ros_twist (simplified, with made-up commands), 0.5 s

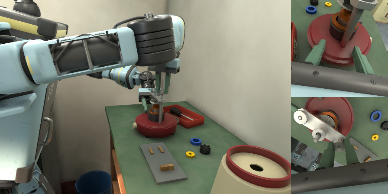R 483 -8 189, 0 0 -100, 78 -63 0, 22. L 488 104 66, -7 -89 -45, -100 8 0, 59. Base. Camera 221 -726 399, 25 92 -30, 97 -25 3

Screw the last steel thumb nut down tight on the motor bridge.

right_twist: {linear: {x: -0.002, y: -0.003, z: -0.018}, angular: {x: 0.00, y: 0.00, z: 0.00}}
right_gripper: {position: 0.000}
left_twist: {linear: {x: 0.000, y: 0.000, z: 0.000}, angular: {x: 0.00, y: 0.00, z: 0.00}}
left_gripper: {position: 0.059}
cmd_vel: {linear: {x: 0.000, y: 0.000}, angular: {z: 0.000}}
